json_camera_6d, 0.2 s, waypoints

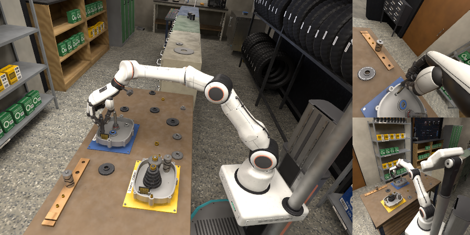R -366 17 1085, -14 82 56, -94 7 -34, 9, tips 22 51 176, 34 82 178, 8 80 177, -15 61 80, -32 59 72. Base. Camera 839, 10 -82 -57
{"arm": {"position": [-0.366, 0.017, 1.085], "rotation": [0.320, 0.570, -0.757, -0.937, 0.074, -0.340], "gripper": 0.009, "thumb": [0.022, 0.051, 0.176], "index": [0.034, 0.082, 0.178], "middle": [0.008, 0.080, 0.177], "ring": [-0.015, 0.061, 0.080], "little": [-0.032, 0.059, 0.072]}, "base": [0.000, 0.000, 0.000]}

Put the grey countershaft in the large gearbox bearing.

{"arm": {"position": [-0.350, -0.003, 1.131], "rotation": [0.387, 0.551, -0.739, -0.913, 0.118, -0.390], "gripper": 0.000, "thumb": [0.024, 0.070, 0.170], "index": [0.032, 0.072, 0.175], "middle": [0.008, 0.073, 0.174], "ring": [-0.015, 0.062, 0.079], "little": [-0.031, 0.059, 0.072]}, "base": [0.000, 0.000, 0.000]}
